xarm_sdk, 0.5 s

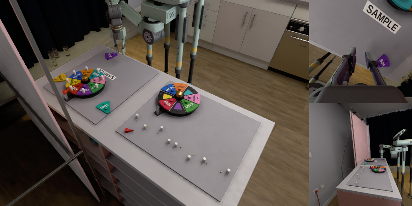R 464 -80 124, 0 0 -100, 49 -87 0, 25. Base. Camera 1250 801 855, -54 -43 -72, -61 79 -1
arm.set_servo_cartesian([463.7, -79.8, 124.2, -179.9, 0.0, 29.3])
arm.set_gripper_position(180)
base.move(0.0, 0.0, 0.0)

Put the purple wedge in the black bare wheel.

arm.set_servo_cartesian([456.7, -98.5, 118.8, -179.9, 0.0, 20.1])
base.move(0.0, -0.2, 0.0)
